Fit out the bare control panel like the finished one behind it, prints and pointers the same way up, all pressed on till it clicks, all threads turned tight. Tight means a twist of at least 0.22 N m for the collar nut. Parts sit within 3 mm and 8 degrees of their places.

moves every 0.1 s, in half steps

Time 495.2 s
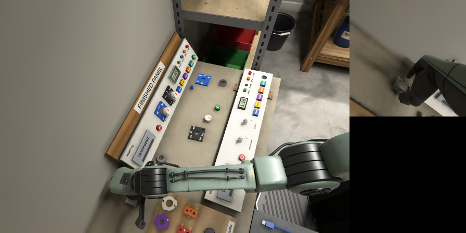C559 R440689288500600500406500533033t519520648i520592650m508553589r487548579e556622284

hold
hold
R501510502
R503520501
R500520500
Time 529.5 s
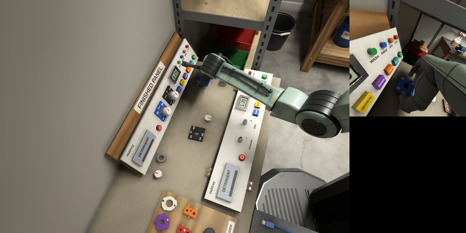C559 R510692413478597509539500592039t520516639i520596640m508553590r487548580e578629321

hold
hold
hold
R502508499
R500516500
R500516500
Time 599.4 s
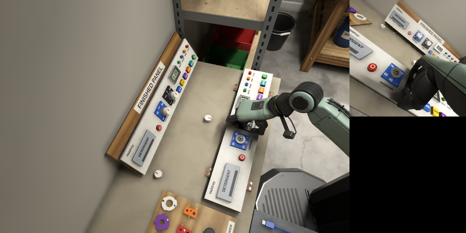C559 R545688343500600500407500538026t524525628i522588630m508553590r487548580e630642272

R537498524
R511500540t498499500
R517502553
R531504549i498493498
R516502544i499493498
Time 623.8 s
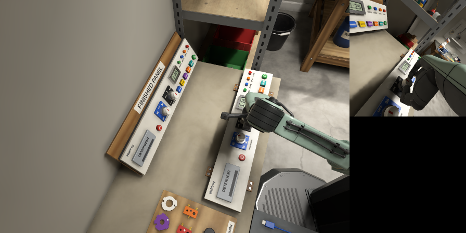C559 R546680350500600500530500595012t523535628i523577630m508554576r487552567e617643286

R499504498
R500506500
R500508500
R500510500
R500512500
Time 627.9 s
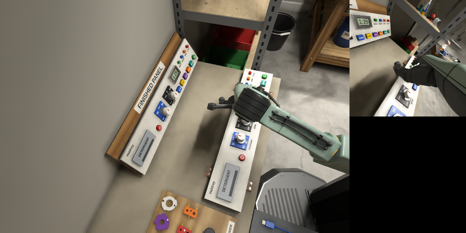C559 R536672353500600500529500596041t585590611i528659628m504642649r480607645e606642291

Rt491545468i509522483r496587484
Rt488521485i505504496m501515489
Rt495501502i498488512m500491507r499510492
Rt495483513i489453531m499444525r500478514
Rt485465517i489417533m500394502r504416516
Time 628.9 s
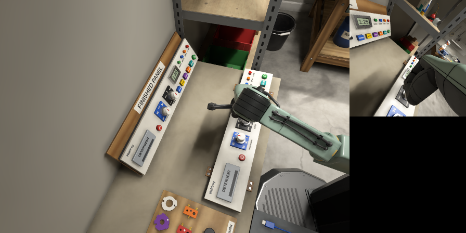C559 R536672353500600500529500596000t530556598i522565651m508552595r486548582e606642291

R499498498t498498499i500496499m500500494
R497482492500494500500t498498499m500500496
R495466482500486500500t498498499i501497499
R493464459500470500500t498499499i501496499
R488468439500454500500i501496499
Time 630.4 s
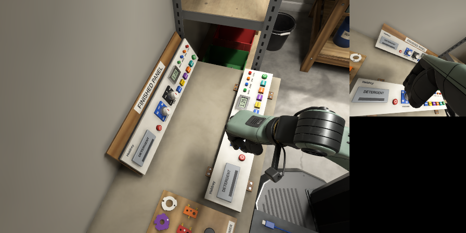C559 R527652311500600501429499570000t527553597i523558649m508552590r486549580e622643285

R497496488498490501500
hold
hold
hold
R500510500e497510499
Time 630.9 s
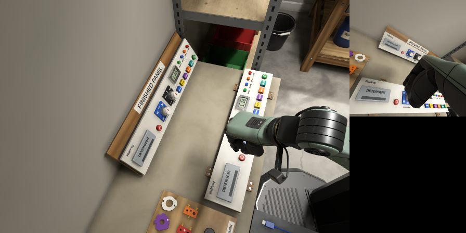C559 R527652310499600500427499568000t527553597i523558649m508552590r486549580e623643285

R500524500e497524499
R500538500e498536501
R500548500e502542499
R500556500e506544498
R500548500e502542499
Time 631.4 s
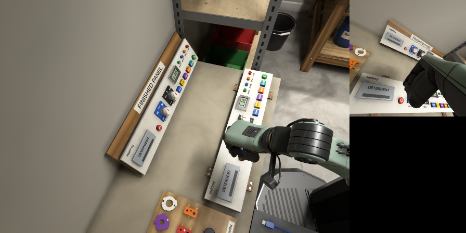C559 R527664310500600500427500568000t527553597i523558649m508552590r486549580e624653285

R500542500e500542500
R500540500e498542501
R500538500e496542500
R500526500e488540500
hold
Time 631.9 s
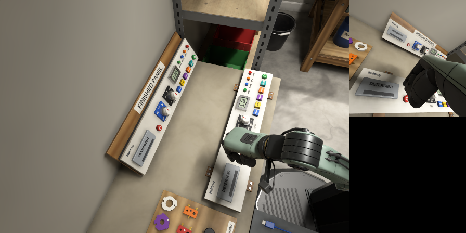C559 R527674310500600500427500569000t527553597i523558649m508552590r486549580e623665285

hold
hold
hold
R500502500
R499502498
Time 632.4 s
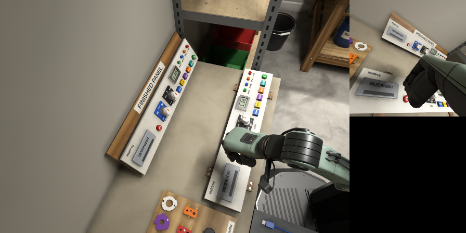C559 R527674310500600500427499569000t527553597i523558649m508552590r486549580e623665285

R497506488499492498500
R494510475499482498500
R491514463500472500500
R490518454500466500500
R491520456500468500500
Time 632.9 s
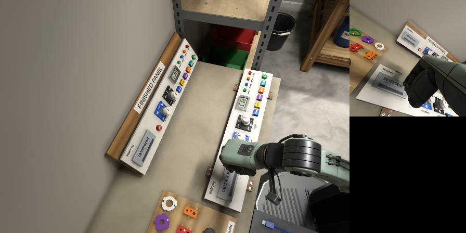C559 R525677301501600501414500550000t527553597i523558649m508552590r486549580e625665285

R493520462498472501500
R495520473498480501500
R497520483498488501500
R498516494
R500510500
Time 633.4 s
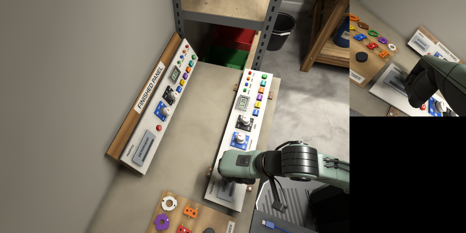C559 R524682296500600500408500538000t527553597i523558649m508552590r486549580e629665285

R500506500500500500500
hold
hold
hold
R500504500
R500510500
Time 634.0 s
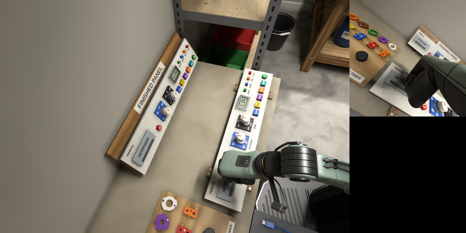C559 R524683296500600500408500538000t527553597i523558649m508552590r486549580e630665285

R500520500
R503530501
R504542500
R506552498i499503501
R508554497
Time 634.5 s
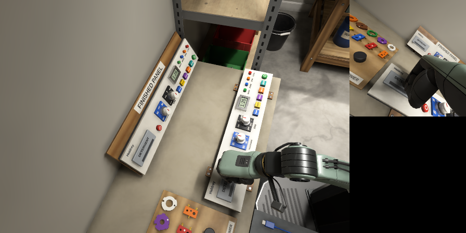C559 R522684296496600500408497538000t527552597i524553647m508552590r486549580e631664285

R510550496i498506502
R510534496i498507502
R510514496i498508503
R506502498i498507502
R506490501501498494500i499506502
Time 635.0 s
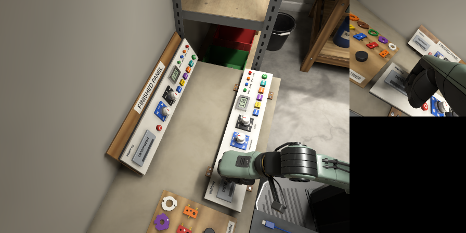C559 R523684296500600500407500538000t527553597i523559649m508552590r486549580e631665285

R508484509501492497500i499504501
R513482520500486500500i500499500
R519488530500480500500i501497499
R522494535500476500500i501497499
R525500539500472500500
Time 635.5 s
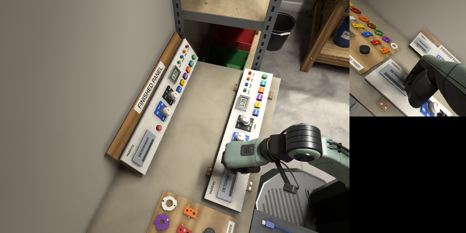C559 R528680302500600499403500524000t527553597i523559649m508552590r486549580e631664282

R526500541500472500500i500499500
R527500539500472500500i500499500
R527500539502472499500
R524502537502474499500
R521504534500476500500
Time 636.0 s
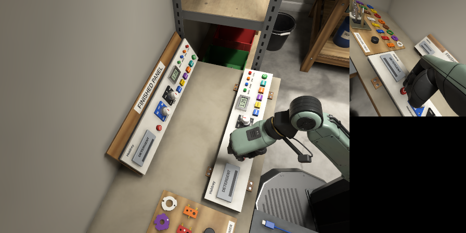C559 R535680313500600500400500497000t527553597i523558649m508552590r486549580e629664279

R516510525500482500500
R511512517501490497500
R504512507501494497500
R501514502
R500522500
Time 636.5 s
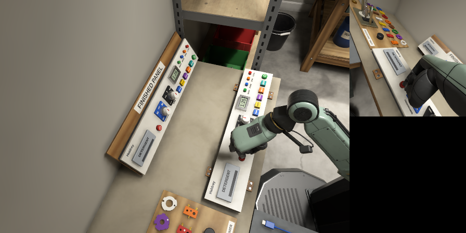C559 R537684317500600500401500486000t527553597i524557649m508552590r486549580e627665278

R500530500
R503540501i499502501
R506548501
R507550500
R507548500i499504502
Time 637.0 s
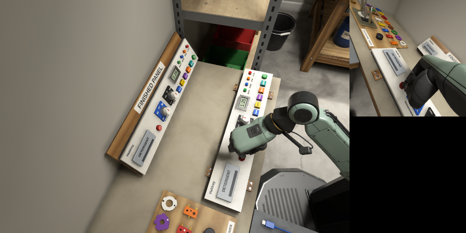C559 R536684317497600500401497486000t527552597i524553647m508552590r486549580e627664278

R507532500
R507514500i499506502
R507502500i499504501
R507488503501502497500
R504464510502508499500i499502501
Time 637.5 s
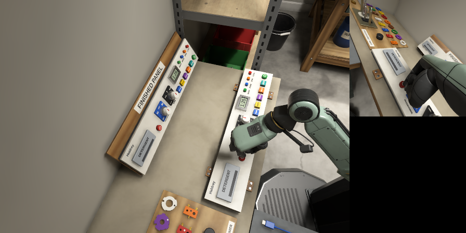C559 R538682317500600499401500488000t527553597i523558649m508552590r486549580e626665278

R500446519502516499500i500498500
R503458534500532500500
R503476550500548500500i500499500
R504488552500550500500
R506496546502544499500
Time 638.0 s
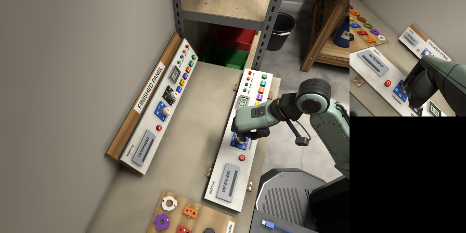C559 R538673328500600499403500524000t527553597i523558649m508552590r486549580e623665281

R504504536502534499500
R502508522502522499500
R502510511502512499500
R499512503
R500522500
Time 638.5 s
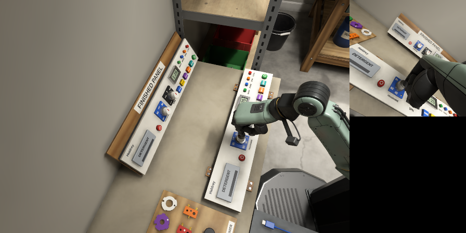C559 R539676333500600500408500538000t527553597i523557649m508552590r486549580e624665280

R500532500i500499500
R503542498
R505552497
R505552497i499504501
R507550496i499504502
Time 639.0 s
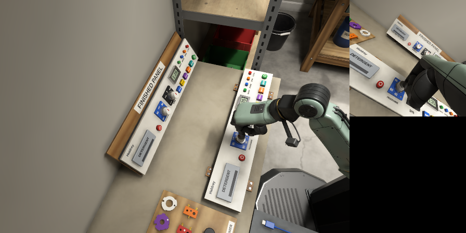C559 R538676333497600501408497538000t527551597i524553647m508552590r486549580e625665279

R507532496
R507514496i499505502
R505502497
R505494497
R503492498i499504501
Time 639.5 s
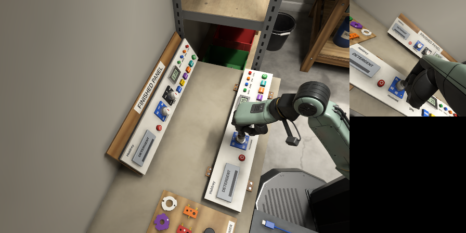C559 R539675333500600500408500538000t527553597i523558649m508552590r486549580e624665280

Ri500501500
hold
Ri500498500
Ri500499500
hold
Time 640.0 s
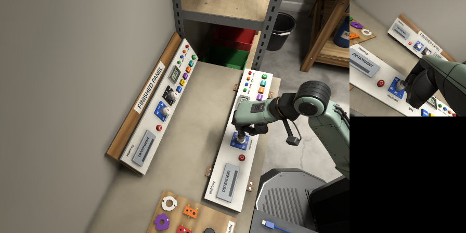C559 R539675333501600500408500538000t527553597i523558649m508552590r486549580e624665281

R506494513
R512486535
R521486555
R528496570
R527504566500500500500
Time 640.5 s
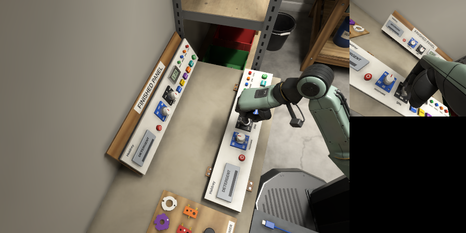C559 R544673346500600500408500538000t527553597i523558649m508552590r486549580e619665284

R520510547
R512514526
R504512510
R501518502
R500526500
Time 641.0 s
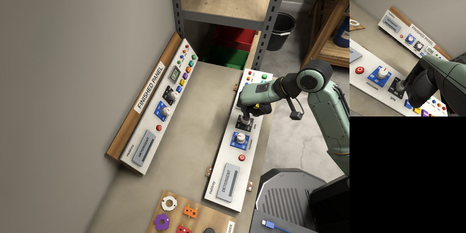C559 R546676351500600500407500538000t527553597i523557649m508552590r486549580e618665286

R502536499
R503546498
R504552495i499504501
R506552494i499505502
R507542493
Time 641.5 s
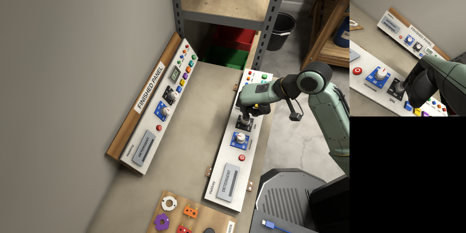C559 R545676352497600501408497538000t527553597i524553647m508552590r486549580e618665285

R507522493i499505502
R506508494i499505502
R504496495i499505502
R513492506i499506502
R529494524i500502501
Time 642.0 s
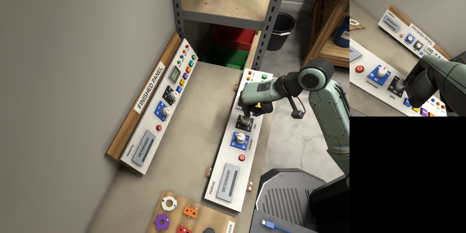C559 R548675352500600500408500538000t527553597i523561650m508552590r486549580e617666286

R545506538i500498500
R552520545
R545528538i500497499
R526534522
R510532508
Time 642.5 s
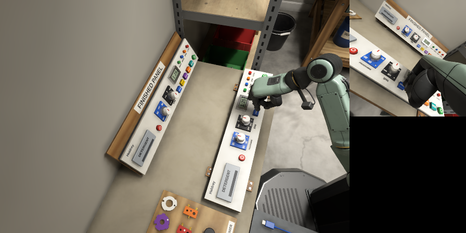C559 R558682361500600500407500538000t527553597i523557649m508552590r486549580e618665286

R503520501
R500516500
R500524500
R502532499
R502542499i500502501
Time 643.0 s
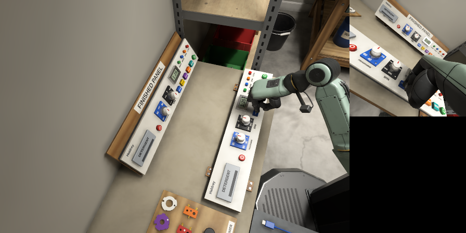C559 R558684362498600501407498538000t527552597i524554648m508552590r486549580e618665284

R503548498
R505548497i499505502
R507538496i499507502
R508520495i498508503
R507506496
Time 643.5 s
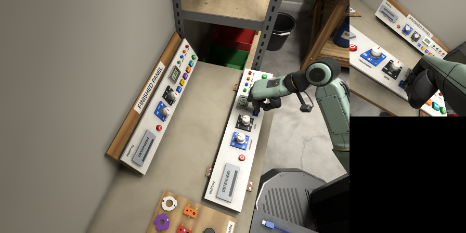C559 R558684362499600500407499538000t527552597i523556648m508552590r486549580e618665284

R502496499i499506502
R505486511i499506502
R513478532i499504501
R517486541i500498499
R515504538i501496499
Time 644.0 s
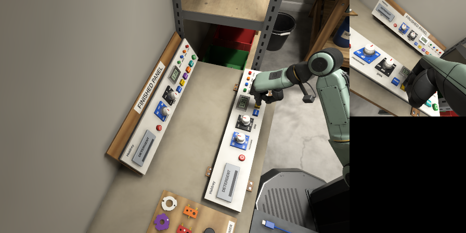C559 R561681368500600500408500538000t527553597i523558649m508552590r486549580e616665290

R511514524i500499500
R505514508
R500516500
R499524498
R501534497i500501500
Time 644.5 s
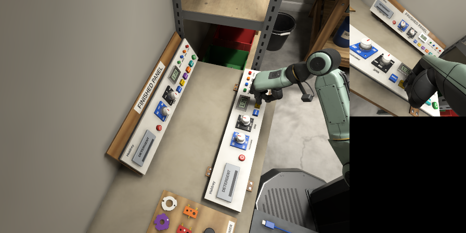C559 R562684371499600501408499538000t527553597i523555648m508552590r486549580e616665291

R501542497
R502548496
R504548495i499506502
R504538495
R504520495
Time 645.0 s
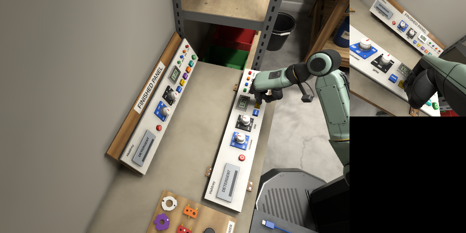C559 R562684371498600501408498538000t527551597i524554648m508552590r486549580e616665290

R502506496i499505502
R502496496i499505502
R505486508i499505502
R512478530
R517488541i500499500
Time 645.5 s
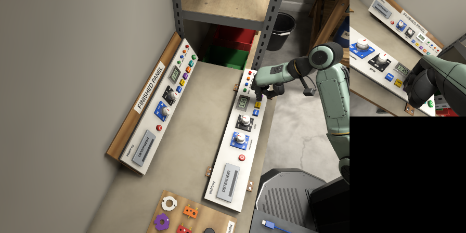C559 R564681375500600500408500538000t527553597i523561650m508552590r486549580e615665294

R516506537i500498499
R511510524
R504504510i500499500
Ri500502501
Ri500501500
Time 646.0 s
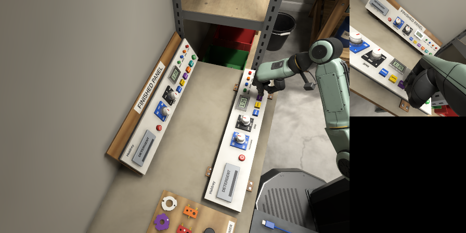C559 R566682379500600500407500538000t527553597i523558649m508552590r486549580e614664299

R500502500
hold
Ri500502501
R499502498
Ri500501501
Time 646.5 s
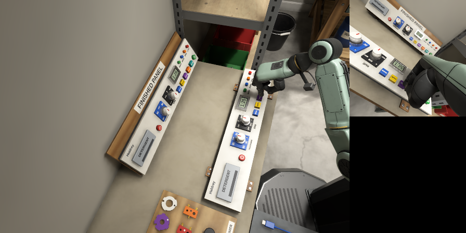C559 R566683379500600500408500538000t527553597i524558649m508552590r486549580e614664298

hold
hold
R500504500
R500510500i500499500
R500520500i499500500
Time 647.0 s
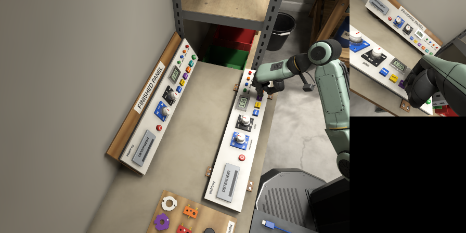C559 R565684379500600500408500538000t527553597i524556649m508552590r486549580e615664298

R500528500
R502538499
R503546498i499503501
R503548498i499503501
R505546497
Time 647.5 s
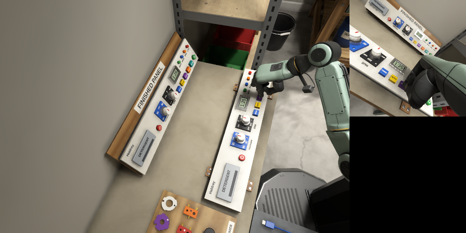C559 R565684379498600501407498538000t527551597i524553647m508552590r486549580e615664297

R505530497
R505512497
R503502498i499504502
R500490500i499505502
R484482512i499505502
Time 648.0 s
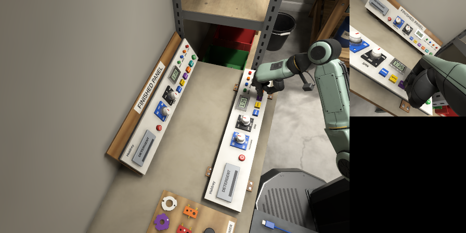C559 R565683380500600500408500538000t527553597i523559649m508552590r486549580e614665298

R463480528i500501501
R448488538i500498499
R444498543
R453508534
R471514521i500498500
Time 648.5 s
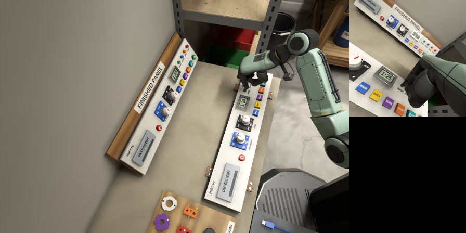C559 R553681389501600499407501538000t527553597i523558649m508552590r486549580e609662310

R486516509
R498516501
R506522498i500501500
R510530496i500499500
R513542494i500501500
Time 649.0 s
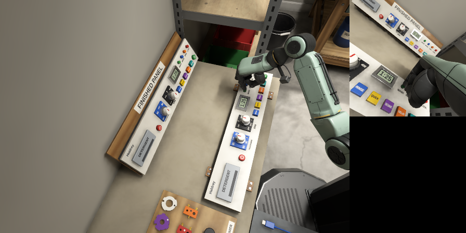C559 R551685390499600501407498538000t527553597i523557649m508552590r486549580e609662309

R515552493i500502501
R516554492i500501500
R516550492i500502501
R510532496i499500500
R502512499i500501500
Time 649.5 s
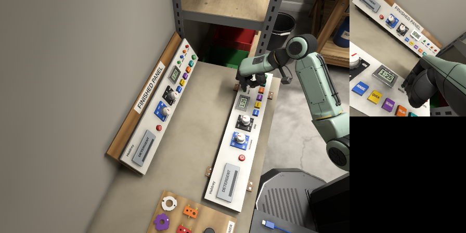C559 R552685389499600501408498538000t527553597i523559649m508552590r486549580e609662308

R497500502i500498499
R501488502i500497499
R524480497i500497499
R546478494i500499500
R564488493i500501500
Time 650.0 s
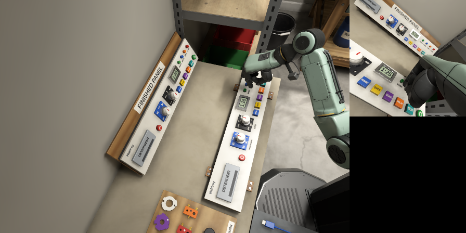C559 R558681389500600500408500538000t527553597i523557649m508552590r486549580e610662309

R570498491
R555508494
R536514496i500502501
R518514498
R504514500i500502501
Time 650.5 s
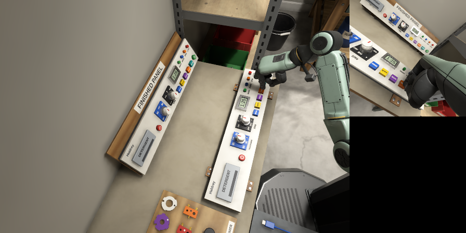C559 R569683388500600500408500538000t527553597i523558649m508552590r486549580e614663305

R500520500i499500500
R500528500
R502540499
R503548498
R505550497i499504502
